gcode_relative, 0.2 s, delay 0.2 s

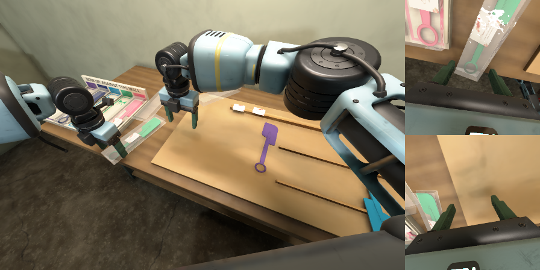R 607 5 72, 0 0 -100, -49 -87 0, 83. L 546 244 33, 0 0 -100, -51 -86 0, 78. Base. Head -8 49. Camera 219 -11 437, 65 -9 -75, -14 -99 0

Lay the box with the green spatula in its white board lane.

T2 G91 G1 X2.0 Y-0.3 Z-3.0 A0.0 B0.0 C-4.5 S77.9
